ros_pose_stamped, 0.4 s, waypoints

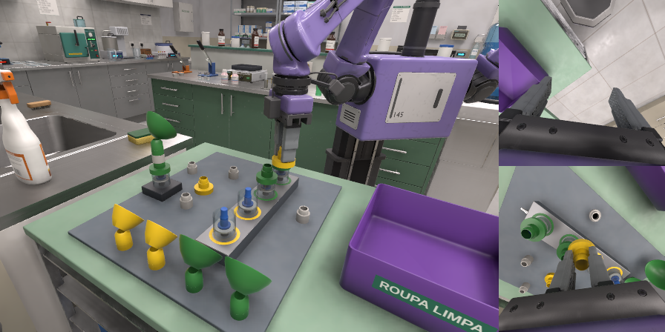R 332 -486 158, 0 1 -100, 99 11 0, 25. L 423 18 282, 0 0 -100, 0 100 0, 94. Base. Camera 810 -666 371, -88 19 -44, 20 98 4
right_pose: {position: {x: 0.3320, y: -0.4864, z: 0.1585}, orientation: {x: -0.665, y: -0.747, z: -0.002, w: 0.004}}
right_gripper: {position: 0.0246}
left_pose: {position: {x: 0.4231, y: 0.0182, z: 0.2823}, orientation: {x: 0.000, y: 1.000, z: -0.001, w: 0.001}}
left_gripper: {position: 0.0940}
base: {forward: 0.0000, left: 0.0000, turn_left: 0.000}

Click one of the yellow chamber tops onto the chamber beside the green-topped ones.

right_pose: {position: {x: 0.3586, y: -0.5627, z: 0.1281}, orientation: {x: -0.665, y: -0.746, z: 0.000, w: 0.000}}
right_gripper: {position: 0.0010}
left_pose: {position: {x: 0.4233, y: 0.0180, z: 0.2822}, orientation: {x: 0.000, y: 1.000, z: 0.000, w: 0.000}}
base: {forward: 0.0001, left: 0.0000, turn_left: 0.000}
